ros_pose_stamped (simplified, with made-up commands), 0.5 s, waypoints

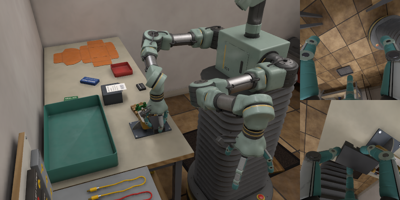R 520 15 112, -1 0 -100, -15 -99 0, 53, tips 0 -32 146, 30 17 146, -32 18 146. L 425 459 217, 0 0 -100, 0 -100 0, 142, tips 0 82 147, 71 -41 147, -71 -41 147. Base. Camera 942 894 903, -34 -76 -55, -90 43 -4
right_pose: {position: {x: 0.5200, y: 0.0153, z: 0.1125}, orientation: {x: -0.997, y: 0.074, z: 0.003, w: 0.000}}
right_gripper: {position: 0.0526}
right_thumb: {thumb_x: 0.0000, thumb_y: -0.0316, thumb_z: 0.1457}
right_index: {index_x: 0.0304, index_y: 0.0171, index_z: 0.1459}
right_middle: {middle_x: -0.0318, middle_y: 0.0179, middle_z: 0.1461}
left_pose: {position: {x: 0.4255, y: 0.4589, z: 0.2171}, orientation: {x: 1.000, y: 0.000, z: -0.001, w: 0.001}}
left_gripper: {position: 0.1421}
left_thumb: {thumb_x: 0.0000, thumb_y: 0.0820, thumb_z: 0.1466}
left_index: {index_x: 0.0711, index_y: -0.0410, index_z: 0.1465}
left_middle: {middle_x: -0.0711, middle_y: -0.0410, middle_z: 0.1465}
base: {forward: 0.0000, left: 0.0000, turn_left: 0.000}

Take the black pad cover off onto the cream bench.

right_pose: {position: {x: 0.5153, y: -0.0191, z: 0.1043}, orientation: {x: -0.998, y: 0.065, z: 0.003, w: 0.004}}
right_gripper: {position: 0.0374}
right_thumb: {thumb_x: 0.0000, thumb_y: -0.0165, thumb_z: 0.1399}
right_index: {index_x: 0.0084, index_y: 0.0085, index_z: 0.1377}
right_middle: {middle_x: -0.0079, middle_y: 0.0072, middle_z: 0.1370}
left_pose: {position: {x: 0.4254, y: 0.4595, z: 0.2169}, orientation: {x: 1.000, y: 0.000, z: -0.001, w: 0.001}}
base: {forward: 0.0000, left: 0.0001, turn_left: 0.001}
